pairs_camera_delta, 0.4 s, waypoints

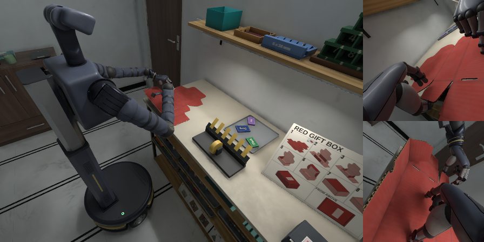R -115 -132 1326, 11 70 70, -35 -63 69, 62, tips 15 -6 124, 14 98 126, 6 43 74, -10 40 66, -21 39 60. L -112 -280 1477, 48 73 48, -83 21 51, 37, tips 15 -20 124, 23 -72 126, 6 -72 125, -10 -40 66, -22 -39 60. Base. Camera 807, 2 -74 -67

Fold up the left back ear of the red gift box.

R: position x=+1 y=+10 z=+8 rotation rx=-2.3 ry=+0.4 rz=-0.2 grip=-23 thumb thumb_x=+1 thumb_y=+18 thumb_z=+2 index index_x=+2 index_y=-16 index_z=+2 middle middle_x=+0 middle_y=+0 middle_z=-3 ring ring_x=+0 ring_y=+0 ring_z=-4 little little_x=+1 little_y=+0 little_z=-3 | L: position x=+15 y=-7 z=-35 rotation rx=+2.3 ry=-0.4 rz=+11.6 grip=-2 thumb thumb_x=+1 thumb_y=-3 thumb_z=+0 index index_x=+0 index_y=+0 index_z=+0 middle middle_x=+0 middle_y=+0 middle_z=+0 ring ring_x=+0 ring_y=+0 ring_z=+0 little little_x=+0 little_y=+0 little_z=-1 | base forward=+0 left=+0 turn_left=+0.0
